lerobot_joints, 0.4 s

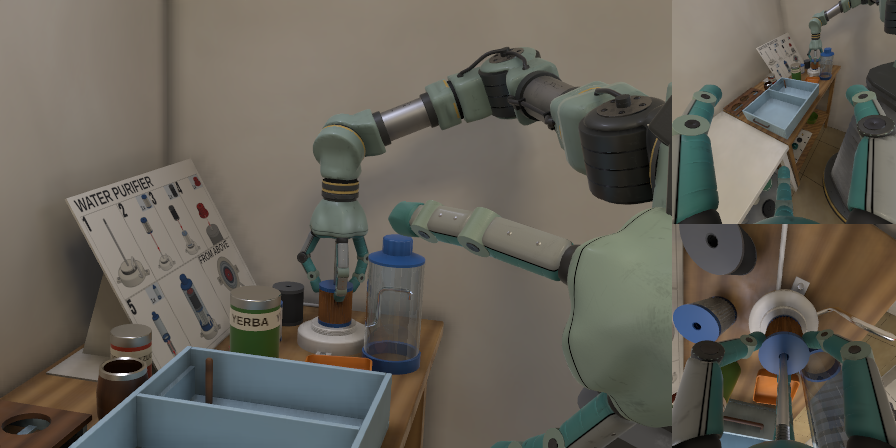R joints 68 117 -95 90 -101 78 -1, 117 -713 96, 0 0 -100, -62 78 0, 47, tips 0 -32 146, 27 16 146, -27 16 146. L joints 57 34 -27 100 -90 95 -138, 468 70 355, -13 -95 -28, -94 3 34, 142, tips 0 82 147, 71 -41 147, -71 -41 147. Torso joints 415. Base. Camera 781 390 498, -50 -84 -22, -86 50 4
{"right_j1.pos": 68.1, "right_j2.pos": 117.4, "right_j3.pos": -94.5, "right_j4.pos": 89.6, "right_j5.pos": -101.2, "right_j6.pos": 78.1, "right_j7.pos": -1.1, "right_grip.pos": 33, "right_thumb_x.pos": 0.0, "right_thumb_y.pos": -31.7, "right_thumb_z.pos": 145.7, "right_index_x.pos": 27.5, "right_index_y.pos": 15.9, "right_index_z.pos": 145.6, "right_middle_x.pos": -27.3, "right_middle_y.pos": 15.8, "right_middle_z.pos": 145.7, "left_j1.pos": 56.8, "left_j2.pos": 34.3, "left_j3.pos": -26.7, "left_j4.pos": 100.3, "left_j5.pos": -89.8, "left_j6.pos": 95.1, "left_j7.pos": -137.7, "left_grip.pos": 100, "left_thumb_x.pos": 0.0, "left_thumb_y.pos": 82.0, "left_thumb_z.pos": 146.6, "left_index_x.pos": 71.1, "left_index_y.pos": -41.0, "left_index_z.pos": 146.5, "left_middle_x.pos": -71.1, "left_middle_y.pos": -41.0, "left_middle_z.pos": 146.5, "t1.pos": 415.5, "forward.pos": 0.0, "left.pos": 0.0, "turn_left.pos": 0.0}

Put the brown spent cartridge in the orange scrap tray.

{"right_j1.pos": 67.1, "right_j2.pos": 118.0, "right_j3.pos": -92.4, "right_j4.pos": 90.0, "right_j5.pos": -101.3, "right_j6.pos": 79.6, "right_j7.pos": -2.1, "right_grip.pos": 23, "right_thumb_x.pos": 0.0, "right_thumb_y.pos": -8.1, "right_thumb_z.pos": 135.5, "right_index_x.pos": -2.2, "right_index_y.pos": -1.2, "right_index_z.pos": 129.2, "right_middle_x.pos": 2.2, "right_middle_y.pos": -1.4, "right_middle_z.pos": 129.5, "left_j1.pos": 56.8, "left_j2.pos": 34.3, "left_j3.pos": -26.7, "left_j4.pos": 100.3, "left_j5.pos": -89.7, "left_j6.pos": 95.1, "left_j7.pos": -137.7, "left_grip.pos": 100, "left_thumb_x.pos": 0.0, "left_thumb_y.pos": 82.0, "left_thumb_z.pos": 146.6, "left_index_x.pos": 71.1, "left_index_y.pos": -41.0, "left_index_z.pos": 146.5, "left_middle_x.pos": -71.1, "left_middle_y.pos": -41.0, "left_middle_z.pos": 146.5, "t1.pos": 415.5, "forward.pos": 0.0, "left.pos": 0.1, "turn_left.pos": 0.0}
